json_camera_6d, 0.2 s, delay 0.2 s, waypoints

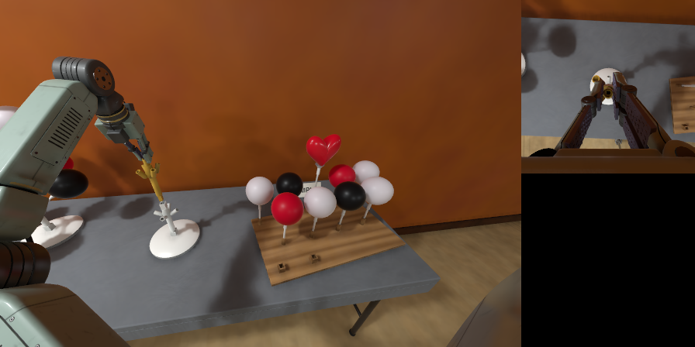R -375 -59 559, -7 57 82, 99 -9 14, 13. Base. Camera 643, 0 -85 -52
{"arm": {"position": [-0.375, -0.059, 0.559], "rotation": [-0.154, -0.819, 0.553, 0.986, -0.090, 0.142], "gripper": 0.013}, "base": [0.000, 0.000, 0.000]}

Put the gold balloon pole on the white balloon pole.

{"arm": {"position": [-0.373, -0.057, 0.560], "rotation": [-0.155, -0.818, 0.553, 0.986, -0.090, 0.142], "gripper": 0.000}, "base": [0.000, 0.000, 0.000]}
